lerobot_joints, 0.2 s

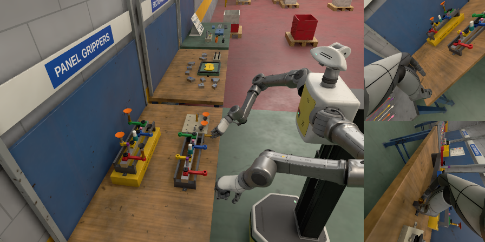R joints 39 56 -78 111 -9 -32 18, 612 -157 62, 70 -14 -70, 19 98 0, 2, tips 16 37 134, 21 63 136, 7 49 68, -11 47 60. L joints 95 117 -104 121 95 -40 11, 502 552 333, 0 0 -100, -98 20 0, 26, tips 14 -21 134, 16 -80 136, 7 -47 80, -11 -44 71. Torso joints 845. Base. Camera 527 1151 1134, 18 -79 -58, -98 -19 -5
{"right_j1.pos": 39.0, "right_j2.pos": 56.0, "right_j3.pos": -78.2, "right_j4.pos": 110.9, "right_j5.pos": -8.6, "right_j6.pos": -31.7, "right_j7.pos": 17.6, "right_grip.pos": 2, "right_thumb_x.pos": 16.4, "right_thumb_y.pos": 37.3, "right_thumb_z.pos": 134.1, "right_index_x.pos": 20.6, "right_index_y.pos": 62.8, "right_index_z.pos": 136.0, "right_middle_x.pos": 7.3, "right_middle_y.pos": 48.5, "right_middle_z.pos": 67.6, "right_ring_x.pos": -11.4, "right_ring_y.pos": 46.8, "right_ring_z.pos": 59.7, "left_j1.pos": 95.2, "left_j2.pos": 117.0, "left_j3.pos": -103.7, "left_j4.pos": 120.9, "left_j5.pos": 94.5, "left_j6.pos": -40.4, "left_j7.pos": 10.6, "left_grip.pos": 25, "left_thumb_x.pos": 13.8, "left_thumb_y.pos": -21.2, "left_thumb_z.pos": 133.9, "left_index_x.pos": 16.4, "left_index_y.pos": -80.4, "left_index_z.pos": 135.6, "left_middle_x.pos": 6.8, "left_middle_y.pos": -46.8, "left_middle_z.pos": 79.8, "left_ring_x.pos": -10.9, "left_ring_y.pos": -43.7, "left_ring_z.pos": 71.4, "t1.pos": 845.3, "forward.pos": 0.0, "left.pos": 0.0, "turn_left.pos": 0.0}

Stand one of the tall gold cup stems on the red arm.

{"right_j1.pos": 39.0, "right_j2.pos": 56.0, "right_j3.pos": -78.2, "right_j4.pos": 110.9, "right_j5.pos": -8.6, "right_j6.pos": -31.7, "right_j7.pos": 17.6, "right_grip.pos": 0, "right_thumb_x.pos": 20.4, "right_thumb_y.pos": 67.3, "right_thumb_z.pos": 120.1, "right_index_x.pos": 22.6, "right_index_y.pos": 32.8, "right_index_z.pos": 121.0, "right_middle_x.pos": 7.4, "right_middle_y.pos": 48.7, "right_middle_z.pos": 67.6, "right_ring_x.pos": -11.6, "right_ring_y.pos": 47.1, "right_ring_z.pos": 59.5, "left_j1.pos": 95.2, "left_j2.pos": 117.0, "left_j3.pos": -103.7, "left_j4.pos": 120.9, "left_j5.pos": 94.5, "left_j6.pos": -40.4, "left_j7.pos": 10.7, "left_grip.pos": 25, "left_thumb_x.pos": 13.6, "left_thumb_y.pos": -20.8, "left_thumb_z.pos": 134.4, "left_index_x.pos": 15.8, "left_index_y.pos": -80.1, "left_index_z.pos": 135.6, "left_middle_x.pos": 6.8, "left_middle_y.pos": -46.6, "left_middle_z.pos": 79.8, "left_ring_x.pos": -10.9, "left_ring_y.pos": -43.9, "left_ring_z.pos": 71.0, "t1.pos": 845.2, "forward.pos": -0.1, "left.pos": 0.0, "turn_left.pos": 0.0}
